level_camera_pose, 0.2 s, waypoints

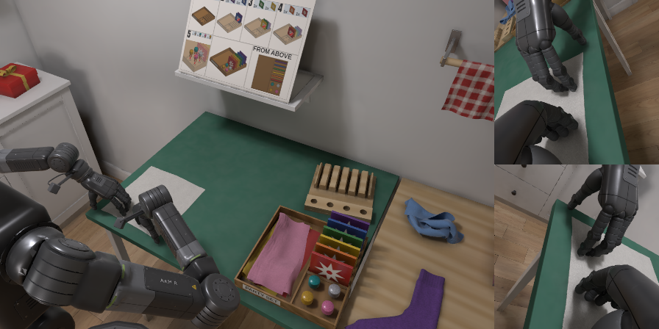R -332 939 751, 3 100 -3, -63 4 78, 89, tips 15 -5 124, 21 99 125, 4 98 125, -13 99 121, -28 99 105. L -476 939 838, -4 100 1, -98 -4 19, 89, tips 15 6 124, 21 -99 126, 3 -98 125, -12 -100 122, -28 -100 105. Base. Camera 956, -2 67 74, 100 3 0
R417735438503600497437504578089t500500500i500500500m500500500r500500500l500500500 L381735459496600501402496519089t500500500i500500500m500500500r500500500l500500500 B500500500

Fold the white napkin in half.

R416736438504600496438506578090t500501500m500502501l500501500 L382736459494600501402494518091i500499500m501497501
